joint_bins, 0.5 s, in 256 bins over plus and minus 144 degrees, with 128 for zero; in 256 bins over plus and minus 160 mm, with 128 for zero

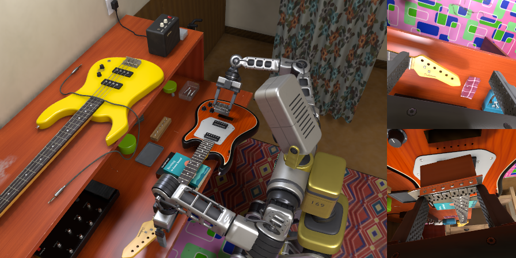R joints 123 73 -123 87 -41 79 -85, 441 -332 148, 6 66 -75, -100 0 -8, 65. L joints 3 133 10 90 134 -100 7, 340 416 321, 0 0 -100, 0 100 0, 110. Torso joints 226. Base. Camera 28 902 1368, 29 -62 -73, -92 -39 -3

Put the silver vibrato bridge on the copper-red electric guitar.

126 130 127 128 128 128 129 128 128 128 128 128 128 128 128 255 128 128 128 128
